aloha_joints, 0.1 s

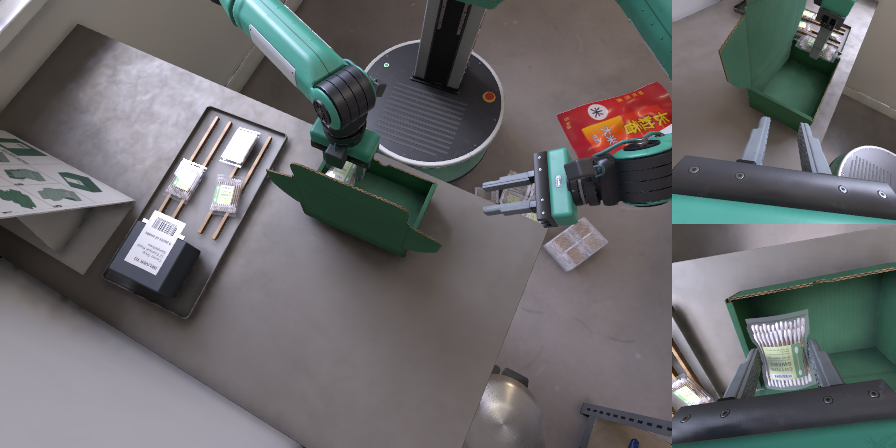R joints 98 16 -90 78 -87 93 -117, 665 -29 895, 6 -2 -100, 3 100 -2, 53. L joints 64 55 -46 97 -70 69 -37, 647 237 947, 26 -77 -58, -95 -32 1, 33. Torso joints 464. Base. Camera 967 138 1588, -26 -19 -95, -41 91 -7
[1.116, 0.961, -0.805, 1.692, -1.226, 1.196, -0.650, 0.30, 1.707, 0.283, -1.564, 1.355, -1.515, 1.628, -2.035, 0.49, 0.464, 0.000, 0.000, 0.000]

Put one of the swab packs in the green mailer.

[1.116, 0.961, -0.805, 1.692, -1.226, 1.195, -0.650, 0.30, 1.698, 0.130, -1.564, 1.223, -1.524, 1.617, -2.017, 0.49, 0.464, 0.000, 0.000, 0.000]
